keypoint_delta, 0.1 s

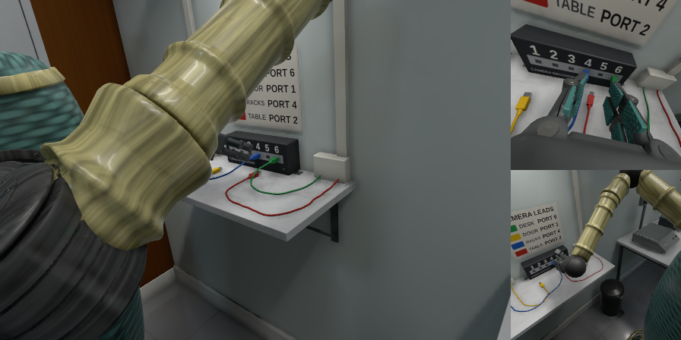R -78 302 943, 64 50 58, 67 0 -75, 40. Camera 400, -4 36 93, 99 11 0

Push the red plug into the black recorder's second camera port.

R498500498502500499501500498
